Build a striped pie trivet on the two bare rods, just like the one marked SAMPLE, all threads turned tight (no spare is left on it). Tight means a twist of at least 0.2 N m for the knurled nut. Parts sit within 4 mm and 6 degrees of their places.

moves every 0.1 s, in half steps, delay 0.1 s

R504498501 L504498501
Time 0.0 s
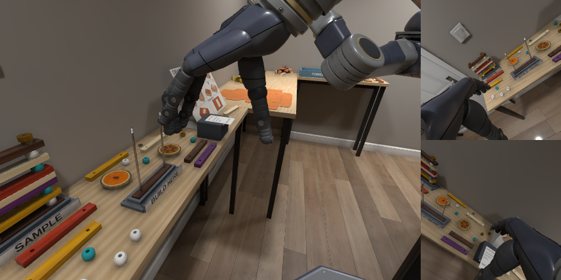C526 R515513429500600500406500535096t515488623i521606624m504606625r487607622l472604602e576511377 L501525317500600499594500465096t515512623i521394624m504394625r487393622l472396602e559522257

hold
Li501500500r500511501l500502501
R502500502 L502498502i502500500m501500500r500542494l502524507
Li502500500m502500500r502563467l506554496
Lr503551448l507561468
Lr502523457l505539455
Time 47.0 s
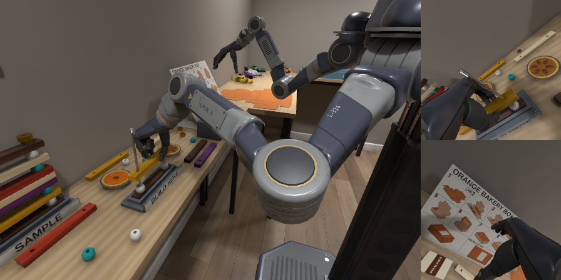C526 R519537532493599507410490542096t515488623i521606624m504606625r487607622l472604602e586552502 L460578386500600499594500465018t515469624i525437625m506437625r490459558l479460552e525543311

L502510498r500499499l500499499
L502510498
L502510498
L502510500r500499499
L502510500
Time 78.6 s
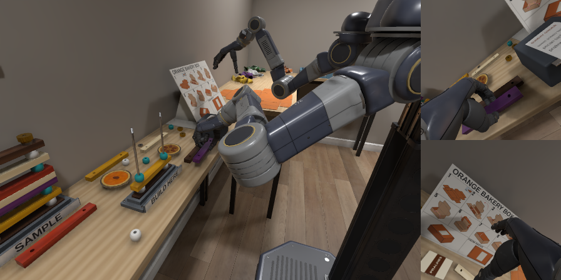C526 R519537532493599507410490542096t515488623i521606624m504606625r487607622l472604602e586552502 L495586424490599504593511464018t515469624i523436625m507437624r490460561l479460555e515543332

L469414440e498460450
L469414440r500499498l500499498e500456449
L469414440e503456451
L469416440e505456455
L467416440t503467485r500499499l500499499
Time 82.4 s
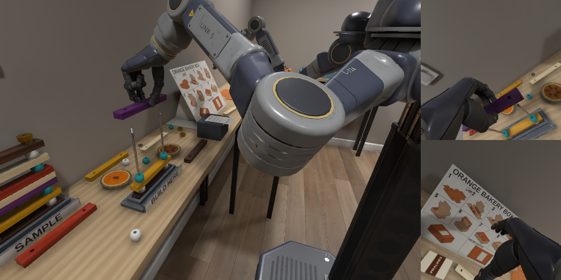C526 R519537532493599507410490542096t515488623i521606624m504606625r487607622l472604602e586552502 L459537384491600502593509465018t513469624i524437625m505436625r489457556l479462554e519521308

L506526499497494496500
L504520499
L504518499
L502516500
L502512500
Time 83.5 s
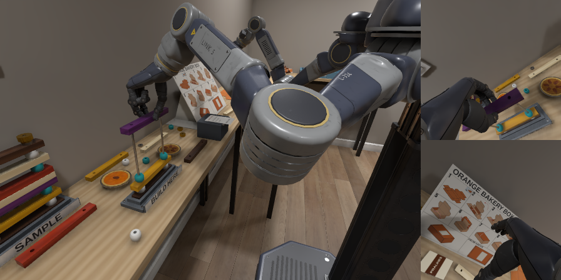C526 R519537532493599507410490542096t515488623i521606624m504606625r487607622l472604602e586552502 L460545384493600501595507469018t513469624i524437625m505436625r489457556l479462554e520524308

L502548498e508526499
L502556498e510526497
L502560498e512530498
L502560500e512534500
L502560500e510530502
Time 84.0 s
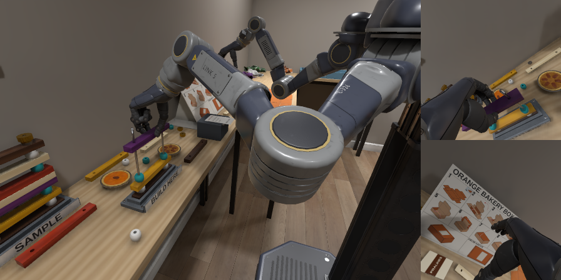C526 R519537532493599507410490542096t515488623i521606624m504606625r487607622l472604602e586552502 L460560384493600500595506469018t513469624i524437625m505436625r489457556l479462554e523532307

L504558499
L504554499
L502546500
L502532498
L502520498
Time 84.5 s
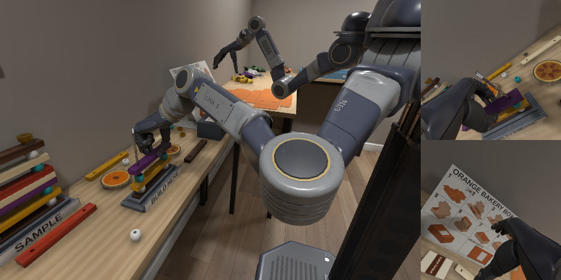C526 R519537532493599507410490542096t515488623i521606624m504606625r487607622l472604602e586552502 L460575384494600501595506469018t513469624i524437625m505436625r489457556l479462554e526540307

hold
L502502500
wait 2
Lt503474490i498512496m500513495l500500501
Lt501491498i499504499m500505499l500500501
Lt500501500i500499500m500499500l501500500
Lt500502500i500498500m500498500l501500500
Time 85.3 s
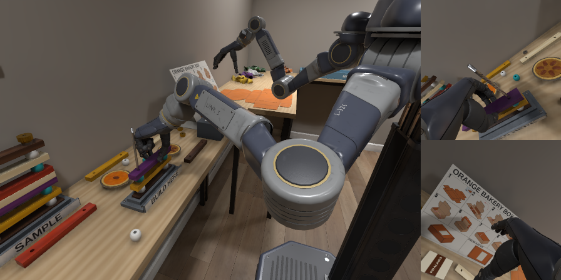C526 R519537532493599507410490542096t515488623i521606624m504606625r487607622l472604602e586552502 L460576384493600501595507469019t512470624i524437625m505436626r489457556l479462554e527540307

Lt500503500i500497500m500497500
Lt500503500i500496500m500496500
Lt501508500i500492500m500493500r500502504l500500502
Lt502506500i500495500m501495499r500501504
Li500497500r500502507l500499504
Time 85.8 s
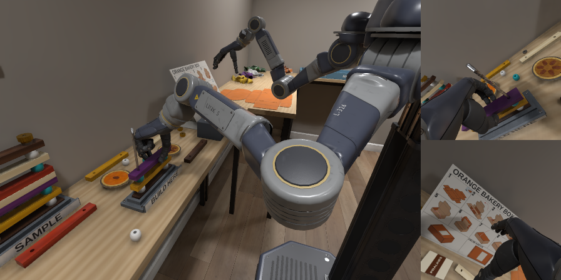C526 R519537532493599507410490542096t515488623i521606624m504606625r487607622l472604602e586552502 L460577384493600501595506469033t513477624i524429625m505429626r490458558l479462555e527541307

Lm501500500
L502494500t501500500r500500504l501499503
L502482502r500500502
L501464506499502496500r500500502
L496436513499504494500e470456513
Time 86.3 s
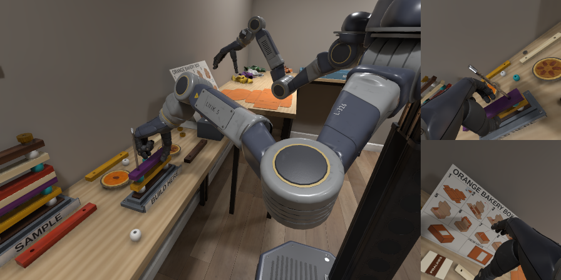C526 R519537532493599507410490542096t515488623i521606624m504606625r487607622l472604602e586552502 L460574384494600501595506469036t515479624i524428625m506428625r490459564l479461559e525539308

L488414516499506492500r500500502e461442520
L476414518499506492500e460442528
L463428522499504494500e461446536
L452462528
L445498537
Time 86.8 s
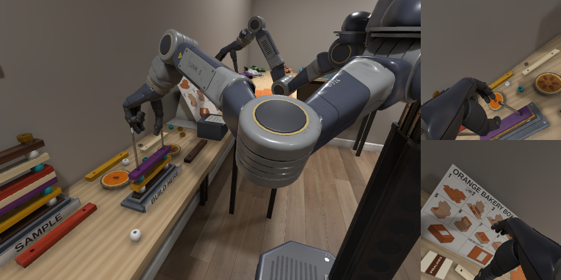C526 R519537532493599507410490542096t515488623i521606624m504606625r487607622l472604602e586552502 L453555390500600500594500465036t515479624i524428625m506428625r490459566l479461559e515525316

L449528552
L458546567
L473554577e479510572
L486554583e483510573
L495548590e486510581
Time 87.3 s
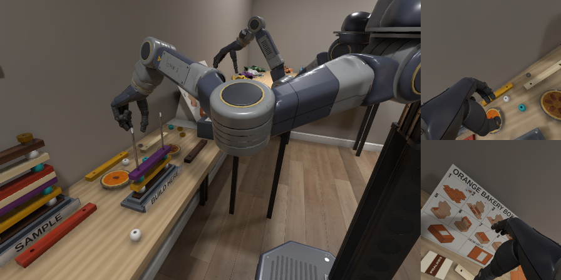C526 R519537532493599507410490542096t515488623i521606624m504606625r487607622l472604602e586552502 L441564407501600500594499465036t515479624i524428625m506428625r490459566l479461559e509526334

L504544592e491510584
L508540592e495508586
L512538591e501506585
L514538591e506506590
L513540589e512506593
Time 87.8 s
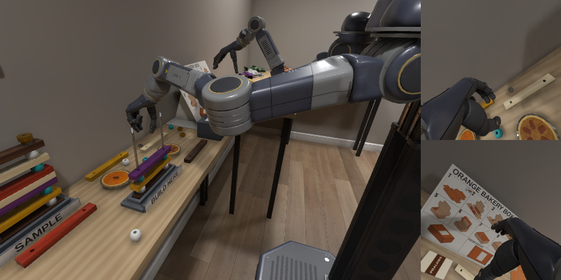C526 R519537532493599507410490542096t515488623i521606624m504606625r487607622l472604602e586552502 L442576432500600500594500465036t515479624i524428625m506428625r490459566l479461559e508528357

L510540581e518504590
L510536569e521502584
L509526547
L506516527
L503506510
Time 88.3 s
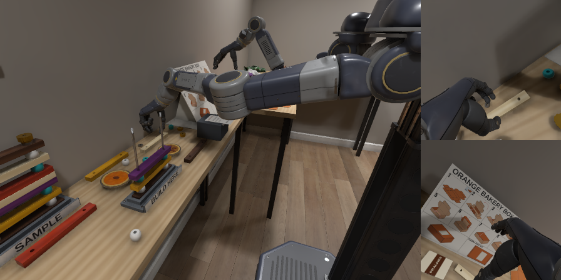C526 R519537533493599507410490542096t515488623i521606624m504606625r487607622l472604602e586552502 L444585451500600500594500465036t515479624i524428625m506428625r490459566l479461559e512529376

hold
hold
L503498495500502500500
L502502498
L502514498
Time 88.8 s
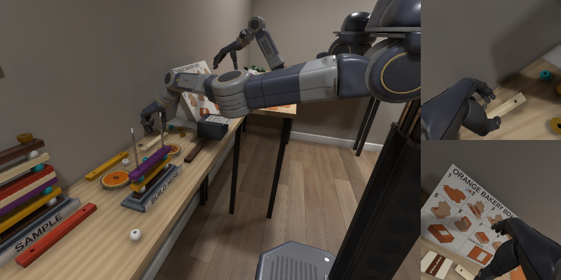C526 R519537532493599507410490542096t515488623i521606624m504606625r487607622l472604602e586552502 L445586452500600500593500464036t515479624i524428625m506428625r490459566l479461559e513529376

L502528498
L502538498
L502540498
L501530496
L503518495
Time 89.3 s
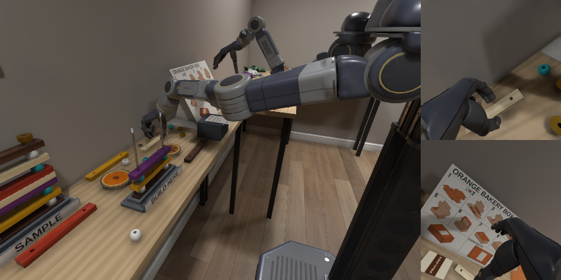C526 R519537532493599507410490542096t515488623i521606624m504606625r487607622l472604602e586552502 L444595453500600500593500464036t515479624i524428625m506428625r490459566l479461559e515533379

hold
hold
hold
Lt500497500i500503500m500504500
Lt500489500i500511500m500512500
Lt500489500i500511500m500512500
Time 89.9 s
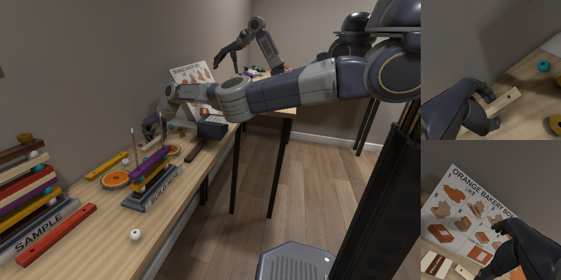C526 R519537532493599507410490542096t515488623i521606624m504606625r487607622l472604602e586552502 L444596453500600500593500464033t515477624i524430625m506430625r490459566l479461559e515533379

Lt500490500i500507500m500505500
Lt501500500i499500500
Lt501487496i499506498m499507497r500500498l500500499
Lt503474490i498513495m499514493r500500497l500500497
Lt504465484i497518493m499518491
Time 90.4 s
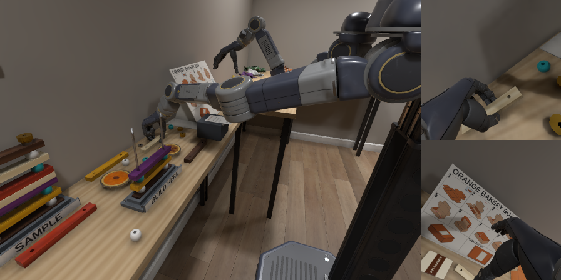C526 R519537532493599507410490542096t515488623i521606624m504606625r487607622l472604602e586552502 L444596452500600500593500464019t515471624i524436625m506437625r490459565l479461559e515533379

L503498495t504467485r500500497l501499497
L502486488t504466485i497518493m499518492r500500497
L502470475l501499498
L506446457r500500497l500500498
L507430438e471482417
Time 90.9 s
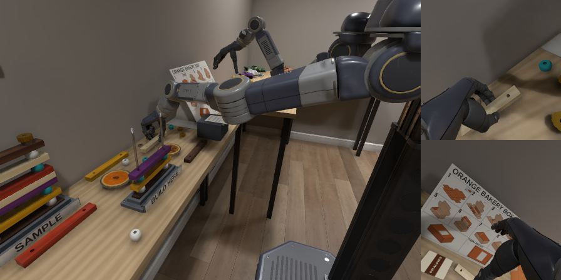C526 R519537533493599507410490542096t515488623i521606624m504606625r487607622l472604602e586552502 L445592449500600500593500464018t515470624i522437625m505438625r490459561l479460555e512533371

L507424428t503466485r500499497l500500498
L509424426
L509424426
L511426426r500499498l500499498
L513428423e497476428
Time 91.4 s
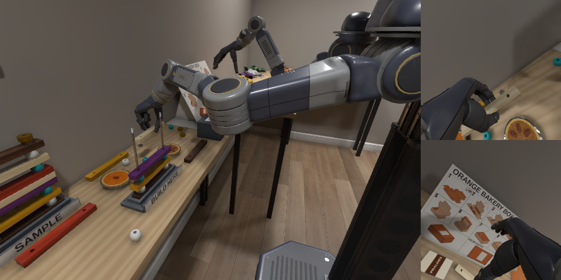C526 R519537532493599507410490542096t515488623i521606624m504606625r487607622l472604602e586552502 L446573430499600500593500464018t515470624i522437625m505438625r490459558l479460552e508528348

L515428423e501472427
L514430421
L514430421
L516432421
L519432422
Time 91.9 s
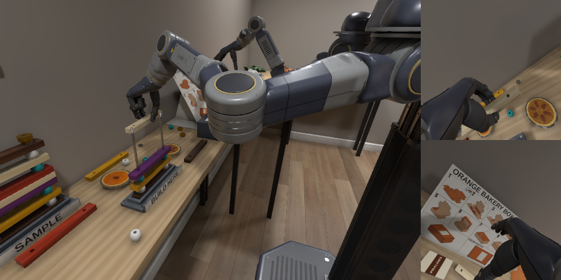C526 R519537532493599507410490542096t515488623i521606624m504606625r487607622l472604602e586552502 L450554409500600500593500464018t515470624i522437625m505438625r490458556l478459551e509522329

L521432422e517476441
L521434424e520472442
L524440430t502466485r500499499l500499500e520476448
L527448439e520482457
L524462458
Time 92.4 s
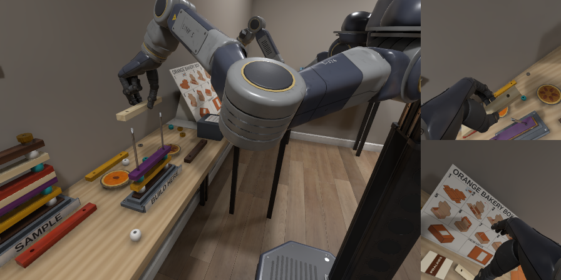C526 R519537532493599507410490542096t515488623i521606624m504606625r487607622l472604602e586552502 L456537389500600500593500464018t514470624i522437625m505438625r490457556l478458551e515516314

L516476475
L508488489500502500500
hold
hold
Ll502502502
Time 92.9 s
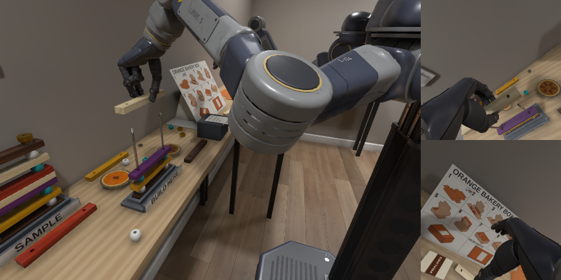C526 R519537532493599507410490542096t515488623i521606624m504606625r487607622l472604602e586552502 L458533385500600500593500463018t514470624i522437625m505437625r490457556l478458551e516515311

hold
Ll502502502
Ll501502502
Ll501502502
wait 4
L506510497
L508522497
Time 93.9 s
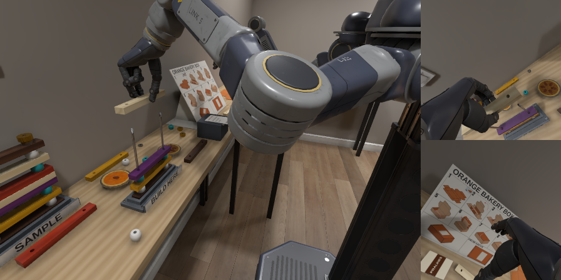C526 R519537532493599507410490542096t515488623i521606624m504606625r487607622l472604602e586552502 L458534384500600500593500463018t514470624i522437625m505437625r490457556l480462554e516516311

L508532497500502500500
L506534497
L506530499500502500500
L504522499
L502516500
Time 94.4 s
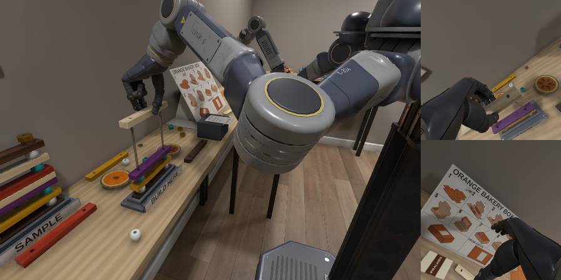C526 R519537532493599507410490542096t515488623i521606624m504606625r487607622l472604602e586552502 L459542384500600500592500462018t514470624i522437625m505437625r490457556l480462554e518521310

L502514500e503504495
L502512498
L502510498
hold
hold
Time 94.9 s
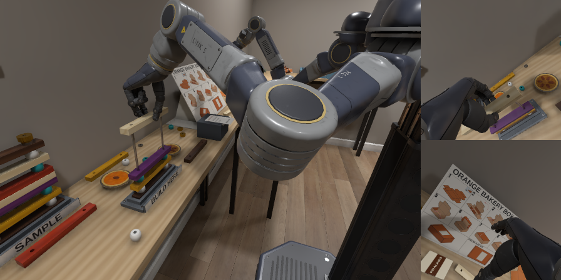C526 R519537532493599507410490542096t515488623i521606624m504606625r487607622l472604602e586552502 L459546384500600500592500462018t514470624i522437625m505437625r490457556l480462554e519523309

hold
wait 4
L502512500
L502526500
L504542499
L504550499
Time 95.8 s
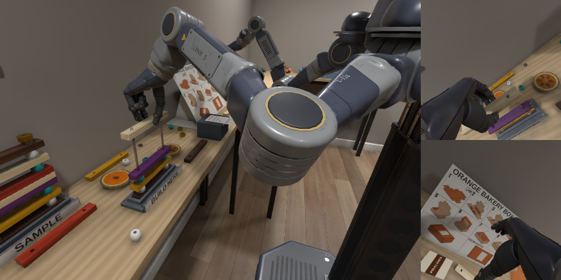C526 R519537532493599507410490542096t515488623i521606624m504606625r487607622l472604602e586552502 L459551384500600500592500462018t514470624i522437625m505437625r490457556l480462554e520526309

L502554500
L502554498e512526496
L502554498e512524496
L502552498e510528500
L504548499e509528503
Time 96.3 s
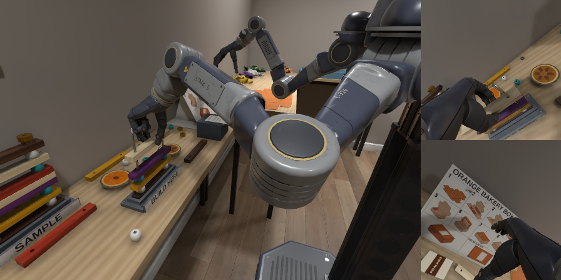C526 R519537532493599507410490542096t515488623i521606624m504606625r487607622l472604602e586552502 L459566384500600500592500462018t514470624i522437625m505437625r490457556l480462554e523534308

L504540499e508520501
L502528500
L502516500
hold
L502500498
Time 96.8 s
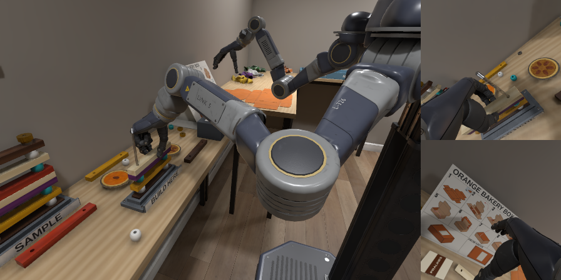C526 R519537532493599507410490542096t515488623i521606624m504606625r487607622l472604602e586552502 L459573384500600500592500462018t514470624i522437625m505437625r490457556l480462554e524538308

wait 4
Lt501482494i499509497m500509496l500500501
Lt500499500i500501500m500501500l500500501
Lt500501500i500499500m500499500l501500500
Lt500502500i500497500m500497500l500500499
Lt500503500i500496500m500496500
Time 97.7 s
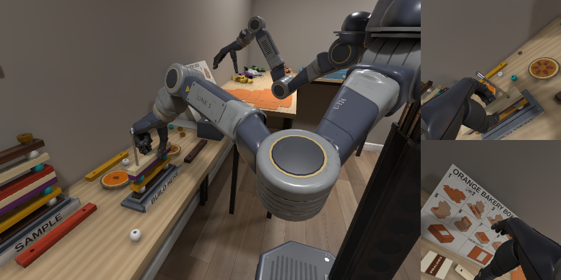C526 R519537532493599507410490542096t515488623i521606624m504606625r487607622l472604602e586552502 L459573384500600500592500462022t514472624i522435625m505436626r490457556l479462554e524538308

Lt500507500i500492500m500492500r500501502l500500501
Lt501507500i501494500r500502506
Lt501504500m501496500r500501505l500499504
Lr500503504
Lr500501505l500500502
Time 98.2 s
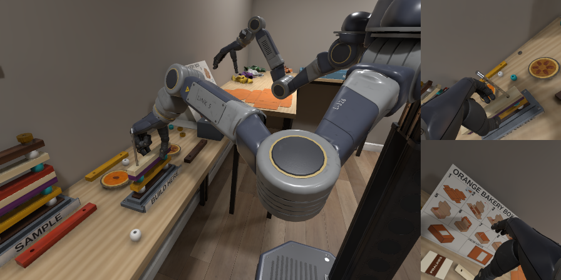C526 R519537532493599507410490542096t515488623i521606624m504606625r487607622l472604602e586552502 L459573384500600500592500462036t515479624i523428625m506428626r490459561l479462556e524538308

L502490502l501500502
L505474503r500499503
L501450504
L494426503r500500501l500499501
L480424499e474452512
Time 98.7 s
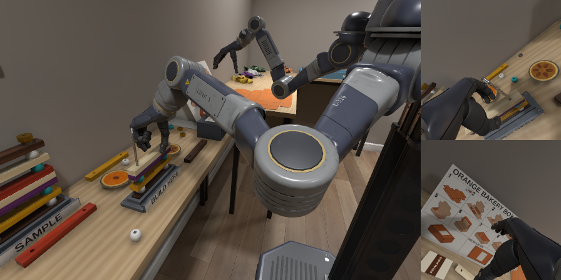C526 R519537532493599507410490542096t515488623i521606624m504606625r487607622l472604602e586552502 L459566385500600500592500462036t515479624i523428625m506428626r491460565l479462559e522533309

L463442494
L443472482
L426504469
L421528459
L424542453
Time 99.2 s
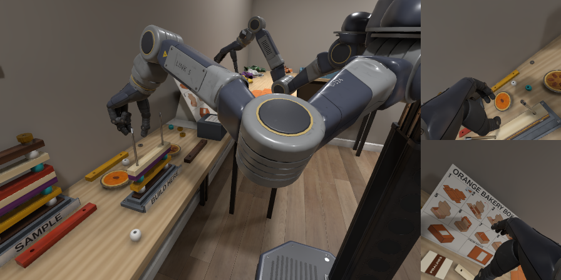C526 R519537532493599507410490542096t515488623i521606624m504606625r487607622l472604602e586552502 L444557380501600499592499462036t515479624i523428625m506428626r491460566l479461560e517528313

L435546443e497510509
L445546433e504510499
L457542419501500504500e511516490
L474538411503500506500e521524479
L480540410503500508500e525528478
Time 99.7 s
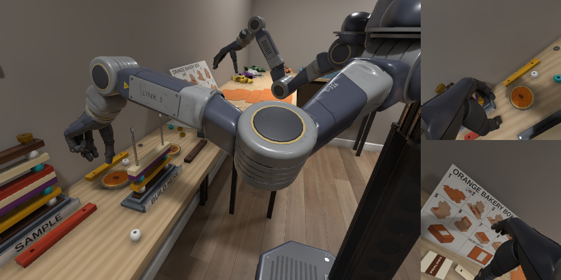C526 R519537532493599507410490542096t515488623i521606624m504606625r487607622l472604602e586552502 L429569363500600500592500461036t515479624i523428625m506428626r491460566l479461560e520532311

L475546417503500510500e520528487
L471552428503500510500
L467552440503500510500
L469542458
L480530475501500504500
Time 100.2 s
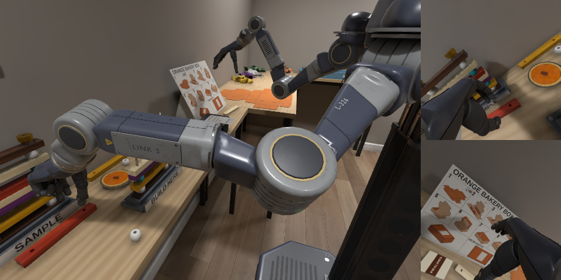C526 R519537532493599507410490542096t515488623i521606624m504606625r487607622l472604602e586552502 L420583343492600504592509461036t515479624i523428625m506428626r491460566l479461560e523538311

L490514487501500504500
hold
hold
hold
L502498500
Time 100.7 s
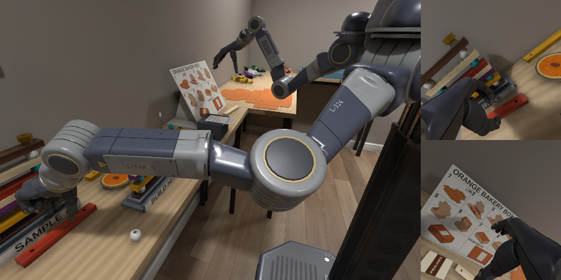C526 R519537532493599507410490542096t515488623i521606624m504606625r487607622l472604602e586552502 L418586340491599504592510461036t515479624i523428625m506428626r491460566l479461560e522539312

L500504500t500499500m500501499
L500512502t501490498i500505499m500506498r499500499l500500499
L500522502t500497500i500503500m500504500r499500500l500501500
L500526502t501492499i500504500m500504500l500500499
L500528502t502481495i499509498m500509497r500499498l500500498
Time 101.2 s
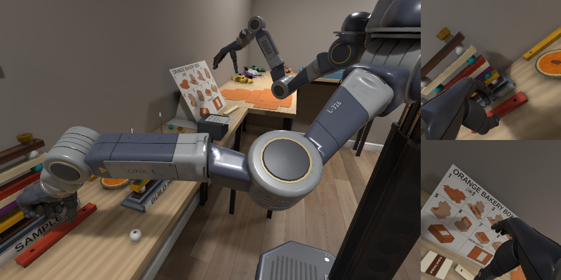C526 R519537532493599507410490542096t515488623i521606624m504606625r487607622l472604602e586552502 L417590341491599504592510461027t515474624i523431625m506432625r490460566l479461559e522541314

L500526502t500497500i500502500m500502500r501500500l501500500
L502522502t499507502i501498501m500497501r500500501l500500501
L502518502
L504522499t499514504
Lt499516504i500499500
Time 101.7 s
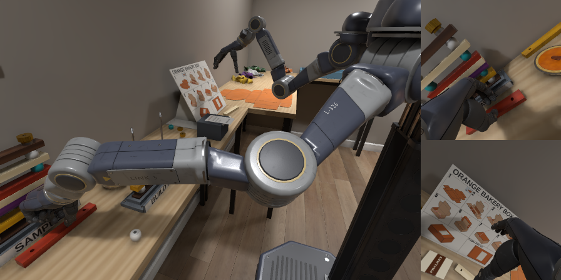C526 R519537532492599507410490542096t515488623i521606624m504606625r487607622l472604602e586552502 L416593341489599504592511461017t515464622i524432626m506432625r490460566l478461560e521542316

Lt499518504
L506524497t499520504
Lt499521503
L507526495t499522503
L505528491t500522503
